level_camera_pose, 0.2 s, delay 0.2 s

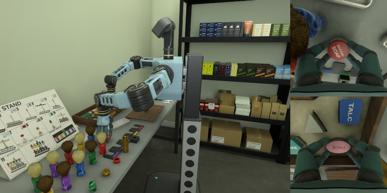R -250 515 1341, 1 100 0, 37 0 93, 44, tips 18 -30 131, 19 29 131, -19 30 131, -19 -30 131. L -223 524 933, 0 100 0, 15 0 99, 39, tips 18 27 132, 19 -28 131, -19 -28 131, -19 28 131. Base. Camera 553, 0 30 95, 100 1 0
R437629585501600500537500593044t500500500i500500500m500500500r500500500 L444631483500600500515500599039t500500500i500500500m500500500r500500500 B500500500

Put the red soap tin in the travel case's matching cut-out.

R437623585501600500537500593049t500498500i500503500m500503501r500498500 L444624483500600500515500599021t500492497i500515496m500514496r500487496
